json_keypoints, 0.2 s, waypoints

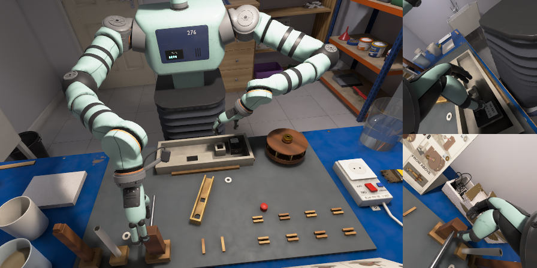R 688 -113 172, -1 0 -100, 100 0 -1, 40, tips 13 13 104, 17 66 105, 4 65 105. L 313 129 121, -24 2 -97, -9 99 4, 56, tips 13 -5 105, 18 -74 105, 4 -73 105. Base. Camera 936 32 650, -75 0 -66, 7 100 -7
{"right": {"points": [689.4, -113.2, 292.4, 658.1, -113.4, 172.8, 717.9, -113.1, 172.1], "thumb": [12.8, 13.0, 104.4], "index": [17.3, 65.6, 105.5], "middle": [3.7, 65.4, 104.9]}, "left": {"points": [341.2, 126.9, 237.5, 309.3, 167.1, 122.5, 316.4, 91.0, 119.4], "thumb": [12.6, -4.7, 104.9], "index": [18.1, -74.0, 104.9], "middle": [3.6, -73.4, 105.5]}, "base": [0.0, 0.0, 0.000]}

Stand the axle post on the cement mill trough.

{"right": {"points": [688.5, -113.4, 286.7, 658.4, -113.8, 166.7, 718.5, -113.5, 166.7], "thumb": [12.8, 12.5, 104.4], "index": [17.8, 64.9, 105.5], "middle": [2.7, 66.2, 104.9]}, "left": {"points": [340.7, 126.0, 237.8, 308.8, 166.2, 122.8, 315.9, 90.2, 119.6], "thumb": [12.4, -4.2, 104.7], "index": [18.2, -73.8, 104.8], "middle": [3.6, -73.2, 105.4]}, "base": [0.0, -0.8, 0.000]}
